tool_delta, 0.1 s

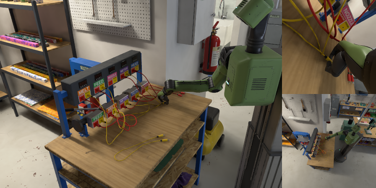R 141 849 1435, 27 95 17, -59 2 81, 0, tips 18 36 106, 18 58 107, 6 44 68, -10 40 60. Base. Camera 855, -2 47 88, 100 3 0

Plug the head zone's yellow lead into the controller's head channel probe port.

R474466508507497516501t500505498i501494498m500500498r500501498 B500500500
